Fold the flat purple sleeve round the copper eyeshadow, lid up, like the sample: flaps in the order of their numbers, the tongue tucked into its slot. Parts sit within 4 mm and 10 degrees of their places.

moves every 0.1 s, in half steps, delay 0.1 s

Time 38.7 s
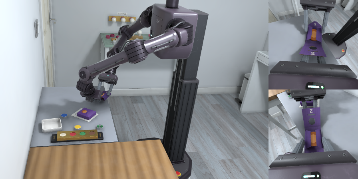C526 R469691616477570433405500532061e498625737 L463691597522571567595500469024e512595540

L504502523500506500500
L506498525
L509492522500502500500
L509486518
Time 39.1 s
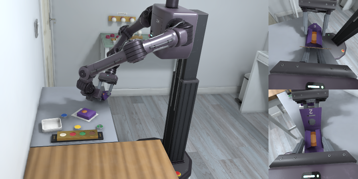C526 R469691616477570433405500533061e498625737 L463691602524571566594500466024e511595542

L509484518
L508482513
L506480511
L506480511
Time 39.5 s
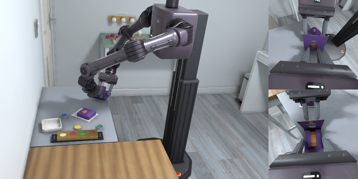C526 R469691616477570433405500533061e498625737 L465688605524571566594500466024e511594541

L506484513
L508492515
L507498517
L509502520
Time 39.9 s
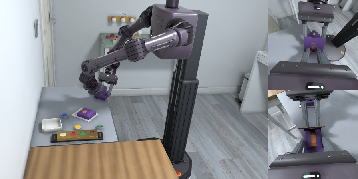C526 R469691616477570433405500533061e498625737 L466686608524571566594500466024e512592540

L509504518
L508502515
L508500515
hold
